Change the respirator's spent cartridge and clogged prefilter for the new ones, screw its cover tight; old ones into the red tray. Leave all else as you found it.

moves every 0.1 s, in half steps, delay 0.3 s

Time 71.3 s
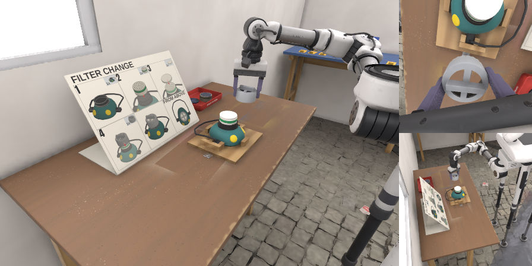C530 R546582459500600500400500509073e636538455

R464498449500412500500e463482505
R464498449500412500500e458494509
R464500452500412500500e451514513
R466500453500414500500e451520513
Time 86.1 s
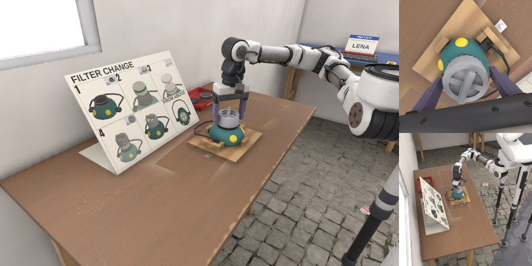C530 R528594434500600500406500465087e613549462

R500500500500500500460
R500500500500500500460
R500500500500500500490
R500500500500500500490
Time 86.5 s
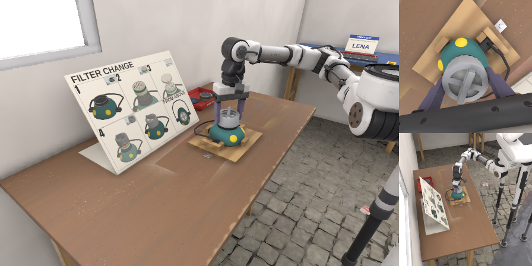C530 R528594434500600500406500465072e613549462

R500500500500518500490
R500500500500548500500
R500500500500578500500
R500500500500598500500
R500500500500610500500
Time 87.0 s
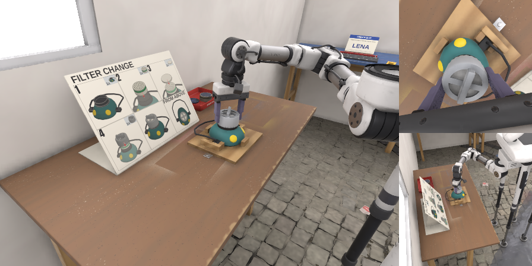C530 R528594434500600500404500473072e613549462

R500500500500614500500
R500500500498614501500
R500500500498614501500
R499500498498614501500
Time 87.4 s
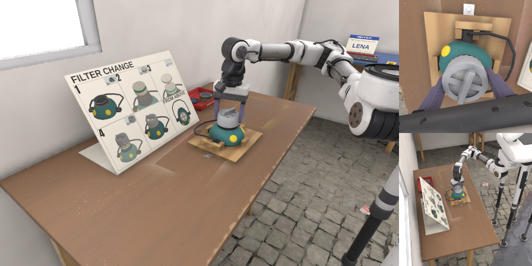C530 R528594434500600500409500542072e614544462

R499500498498614501500
R497500499498614501500
R497500499498614501500
R497500499498616501500
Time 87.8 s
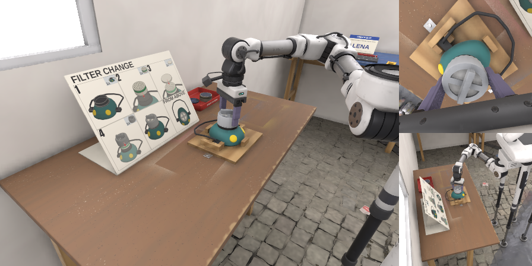C530 R528594434500600500468500595072e615538460

R497502499498616501500
R498500501498614501500e503496498
R498500501498614501500e504508502
R498500501498602501500
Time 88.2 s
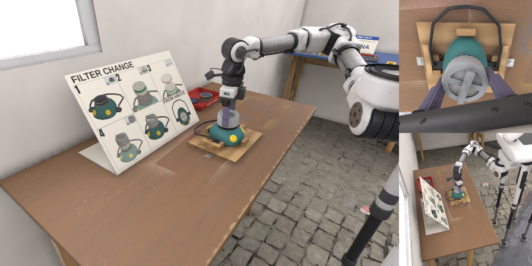C530 R529595434501600500547499588072e615530458

R498502501499578503500e503494498
R498502501501560502500e502516506
R498500501499554503500e502520506
R498500501499554503500
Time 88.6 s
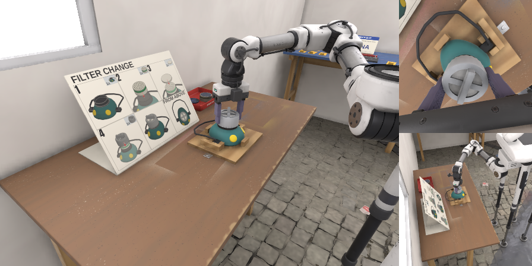C530 R528595434501600500594499533072e614528457

R498500501501554502500
R498500501499556503500
R498502501499556503500e504510502
R500502500498550501490e501528509
